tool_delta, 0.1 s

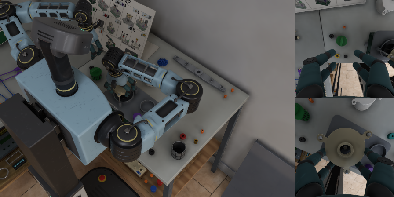R -119 1074 838, 4 99 14, 96 0 -28, 83, tips 18 -49 131, 19 51 131, -19 32 131, -19 -33 132. L -255 1028 1014, 0 100 0, 73 0 -69, 42, tips 18 29 131, 19 -29 131, -19 -29 131, -19 29 131. Base. Camera 1230, 0 81 59, 100 0 0

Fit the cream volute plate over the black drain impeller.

R499500507500500500485t500511500i500483500m500499500r500501499 L500500500500500500499i500500500m500500500r500500501 B500500500
